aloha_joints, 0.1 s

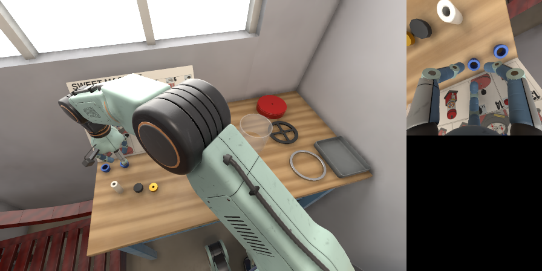R joints -39 40 67 -9 63 12, 472 383 61, 0 0 -100, 87 50 0, 43, tips 0 -29 147, 25 15 147, -25 14 146. Torso joints 117. Base. Camera 63 189 619, 59 -17 -79, -28 -96 0
[-0.677, 0.699, 1.176, -0.148, 1.105, 0.212, 0.30, 0.000, -0.029, 0.147, 0.025, 0.015, 0.147, -0.025, 0.014, 0.146, 0.117, 0.000, 0.000, 0.000]

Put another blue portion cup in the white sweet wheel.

[-0.673, 0.711, 1.184, -0.149, 1.085, 0.210, 0.30, 0.000, -0.029, 0.147, 0.026, 0.015, 0.146, -0.026, 0.015, 0.147, 0.117, 0.000, 0.000, 0.000]
